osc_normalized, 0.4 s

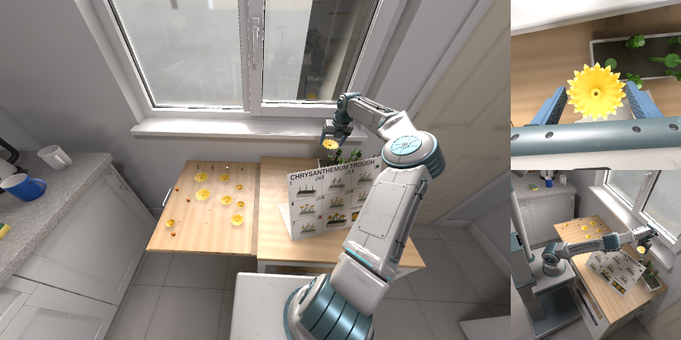R 727 -174 233, 19 -2 -98, -8 -100 0, 80. Base. Head 3 46. Camera 4 154 768, 70 3 -72, 5 -100 0

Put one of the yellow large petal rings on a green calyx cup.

[0.111, -0.185, -0.211, 0.000, 0.000, 0.000, -0.27, 0.000, 0.000, 0.000, 0.000, 0.000]
